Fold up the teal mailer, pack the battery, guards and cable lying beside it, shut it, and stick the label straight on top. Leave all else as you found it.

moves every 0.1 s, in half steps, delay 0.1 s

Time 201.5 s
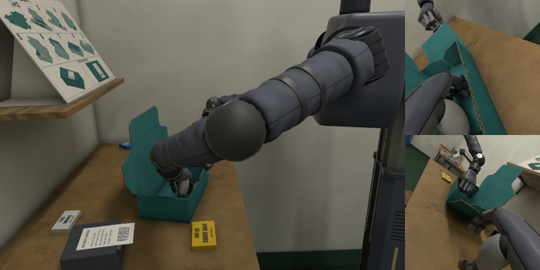C518 R496610539483590459467456417052t515513624i523580625m506580625r490540566l478539559e586570581 L482620451499600501483501402074t516499624i522410625m504411625r488410622l472408608e511540365

Lt498495501
hold
Lt498495501
Lt498494501
R494502499 Lt497494501
R491502500 Lt497493501
hold
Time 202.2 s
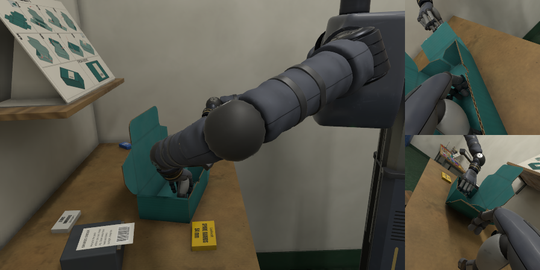C518 R496610539484590459467456416052t515513624i523580625m506580625r490540566l478539559e585570580 L482620451499600501483501402073t516498624i522410625m504410625r488410622l472408608e510540365

Lt497493500
Lt497492500
Lm499500501
R491502491501492498500
R483500476501478498500 Lt496491500
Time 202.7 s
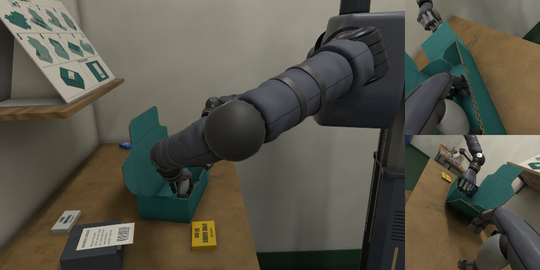C518 R496610538485590459469456416052t515513624i523580625m506580625r490540566l478539559e584570580 L482620451499600501483501402073t515498624i522410625m504410625r488410622l472408608e511540365

R479492461500476500500
R479480450500486500500 Lt497491501
R485470448503496499500 Lt497490501m500501502
R486462451505500498500
R484458450508500497500m500501501e480484504
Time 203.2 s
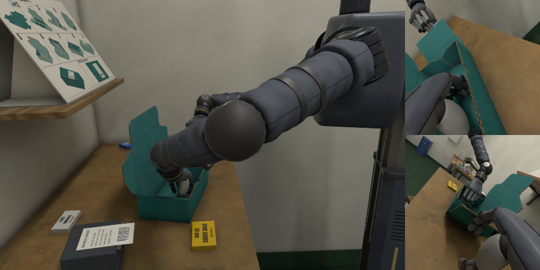C518 R492602525490591460479459411052t515513624i523580625m506580625r490540566l478539559e575569577 L482620451499600502483501402073t515498624i522410625m504410625r488410622l472408608e511540365

R481462447511500496500e475482501 Lm500502501
R480472444511500496500e472486493 Lt496489501
R481482438511500496500
R480492435512500497500
R479498432512500497500 Lt496488500
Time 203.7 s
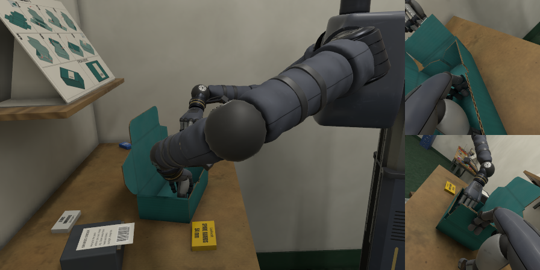C518 R489596510492595469478468408052t515513624i523580625m506580626r490540566l478539559e567566574 L482620451499600501483501402073t515498625i522410625m504410626r488410622l472408608e511540365

R483500448510500498500 Lt499494500i499503500m500501500
R490500475 Lt500491501i499505501m500503500
Rm500500499 Lt500486500i499507501m500505500
Lt500488500i500504500m500504500
Lt499490500i500502500m500503500
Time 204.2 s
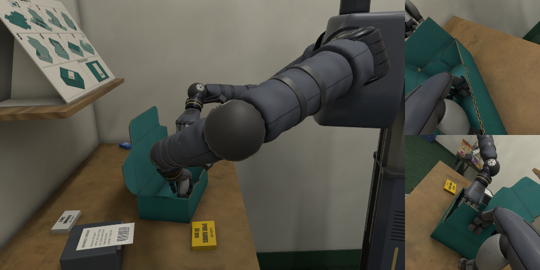C518 R487596504493596473478472406052t515513624i523580625m506579625r490540566l478539559e563565571 L482620451499600501482501402071t516498624i521414625m504411625r488410622l472408608e511540365

Lt499491500
Rm500502500 Lt499492500i500500501m500501500
R494506499 Lt499494500i500499500
Rm500502501 Lt499495501
Lt499496501i500499500
Li500499500
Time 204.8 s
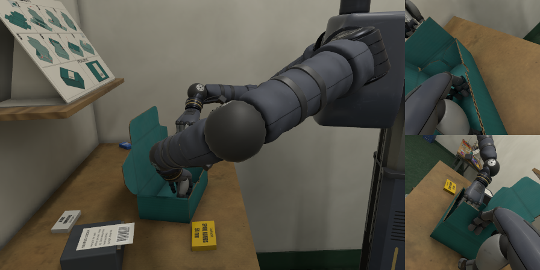C518 R487596504493596473478472406052t515513624i523580625m506581625r490540566l478539559e563565571 L482620451499600501483501402071t516498624i521413625m504411625r488410622l472408608e511540365

Li500498500m500499500
R494502495501500498500 Lt499497500
R490502471508500497500
R483504443515500496500
R482512431523500493500
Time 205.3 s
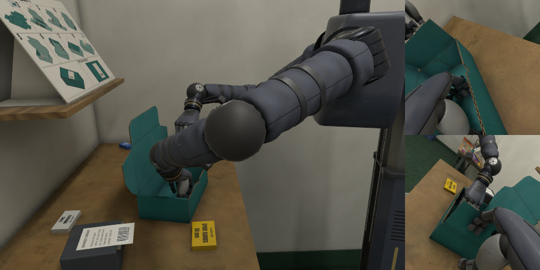C518 R486596498495597478478478405052t515513624i523580625m506579625r490540566l478539559e559564568 L482620451499600501483501402071t516498624i521413625m504411625r488410622l472408608e511540365

R482522436528500493500
R484538446528500493500
R485552457526500492500i501504500
R490564475515500496500e482504469 Li500498500
R494564490i500501500
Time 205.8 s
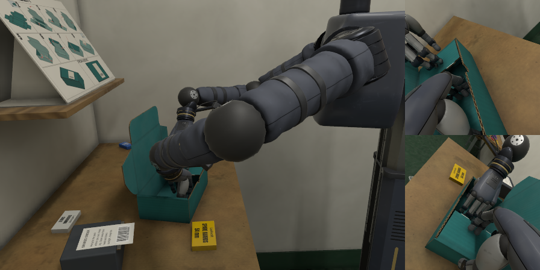C518 R483606486500600500477500403052t515513624i524581625m506580625r490540566l478539559e548562557 L482620451499600501483501402071t516497624i521413625m504411625r488410622l472408608e511540365

R496544498m500502500
Ri500499500
hold
hold
R496508500503500508500
